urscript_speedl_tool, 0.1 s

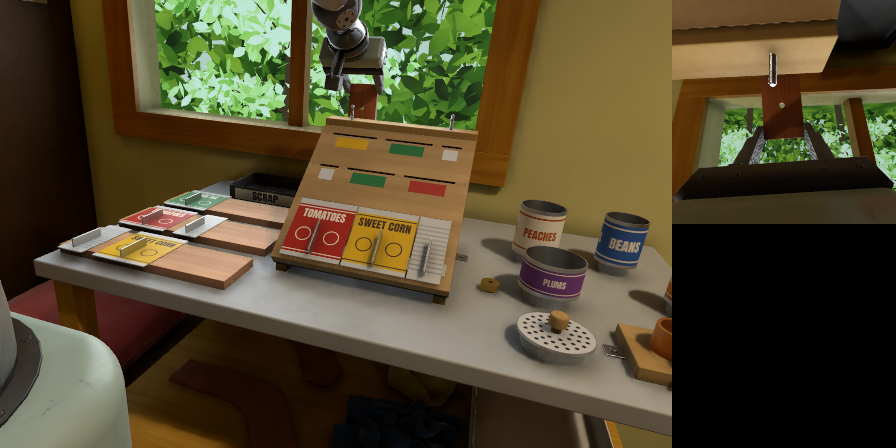R 58 53 937, 28 57 77, -95 4 31, 55. Base. Camera 326, 2 34 94, 100 -6 0

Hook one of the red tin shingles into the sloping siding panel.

speedl(in_tool([0.000, 0.135, -0.019, -0.01, -0.08, -0.04]), a=5)
rq_move(151)
set_base([0.000, 0.000, 0.00])
